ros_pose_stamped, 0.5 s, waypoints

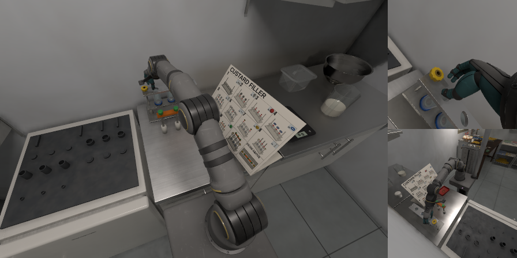R 716 106 187, 14 3 -99, 97 19 15, 27, tips 13 20 104, 20 60 105, 5 59 105. Base. Head -19 52. Camera 11 134 690, 59 -21 -78, -33 -94 0
pose: {position: {x: 0.7157, y: 0.1060, z: 0.1868}, orientation: {x: 0.633, y: 0.771, z: 0.057, w: 0.046}}
gripper: {position: 0.0273}
thumb: {thumb_x: 0.0128, thumb_y: 0.0197, thumb_z: 0.1045}
index: {index_x: 0.0201, index_y: 0.0601, index_z: 0.1049}
middle: {middle_x: 0.0054, middle_y: 0.0590, middle_z: 0.1054}
base: {forward: 0.0000, left: 0.0000, turn_left: 0.000}
head: {pan: -0.338, tilt: 0.899}

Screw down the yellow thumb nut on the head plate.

pose: {position: {x: 0.7144, y: 0.1102, z: 0.1872}, orientation: {x: 0.633, y: 0.771, z: 0.057, w: 0.046}}
gripper: {position: 0.0125}
thumb: {thumb_x: 0.0129, thumb_y: 0.0269, thumb_z: 0.1045}
index: {index_x: 0.0201, index_y: 0.0525, index_z: 0.1050}
middle: {middle_x: 0.0055, middle_y: 0.0494, middle_z: 0.1054}
base: {forward: 0.0001, left: 0.0000, turn_left: 0.000}
